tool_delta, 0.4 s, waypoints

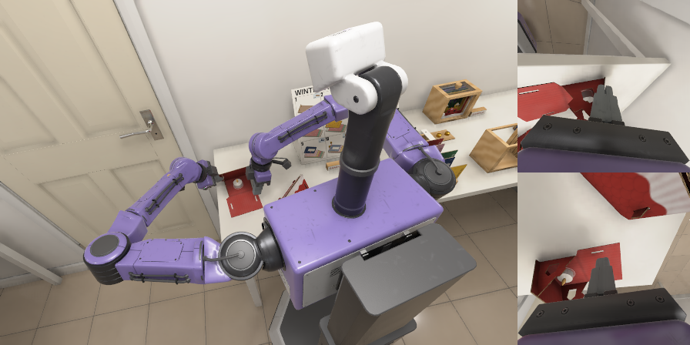R -90 767 602, -21 97 -8, 29 -1 -96, 0. L -242 777 684, 30 81 50, -26 -43 86, 1. Base. Camera 829, -8 74 67, 99 11 0

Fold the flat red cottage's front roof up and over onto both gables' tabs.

R466546544500526500500 L501499502502501500499 B500500500
